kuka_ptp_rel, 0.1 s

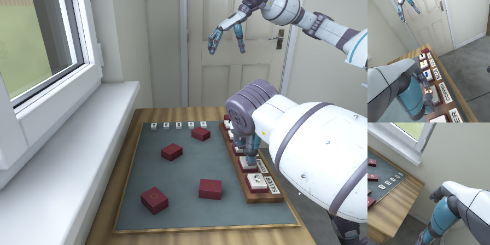R joints 81 99 -22 118 -89 73 -154, 589 -512 264, 0 0 -100, 100 0 0, 119, tips 21 -14 152, 30 130 154, 6 130 155. L joints 111 48 -71 110 108 -68 -28, 643 59 60, -13 -5 -99, -4 100 -5, 7, tips 24 -38 134, 27 -74 136, 9 -55 79. Torso joints 273. Base. Camera 843 619 452, -4 -90 -44, -100 5 -1

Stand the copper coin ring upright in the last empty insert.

R: PTP_REL {A1 0.03, A2 0.06, A3 -0.02, A4 0.04, A5 0.03, A6 -0.03, A7 0.02}
L: PTP_REL {A1 -0.09, A2 0.06, A3 0.01, A4 -0.01, A5 -0.02, A6 0.03, A7 -0.11}
L: GRIP(0.0)
